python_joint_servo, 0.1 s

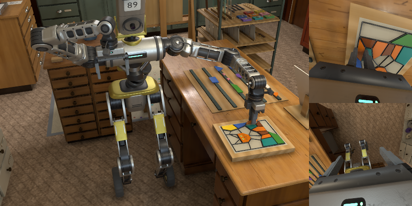R joints 136 39 -97 110 -48 99 -107, 318 -126 352, 0 0 -100, 0 -100 0, 110. L joints 39 71 -37 83 -105 92 90, 419 502 50, 0 1 -100, 100 -6 0, 19. Torso joints 345. Base. Camera 1485 -179 931, -83 16 -54, 22 97 -5
right.servo_j([2.381, 0.673, -1.686, 1.927, -0.840, 1.720, -1.868])
right.gripper.move(0.110)
left.servo_j([0.680, 1.245, -0.642, 1.442, -1.837, 1.599, 1.579])
left.gripper.move(0.019)
torso.move(0.345)
base.move(0.000, 0.000, 0.000)

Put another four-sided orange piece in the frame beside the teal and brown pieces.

left.servo_j([0.675, 1.242, -0.644, 1.438, -1.839, 1.591, 1.578])
left.gripper.move(0.015)
